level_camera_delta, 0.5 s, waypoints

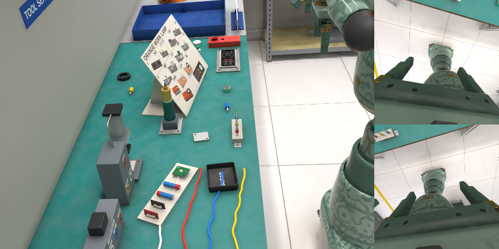R 355 566 1450, 0 100 0, 7 0 100, 110. L 345 590 1192, 0 100 0, 7 0 100, 110. Base. Camera 930, -6 58 81, 99 10 0

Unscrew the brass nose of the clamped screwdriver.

R499501500500500500500 L499501500500500500500 B534503481
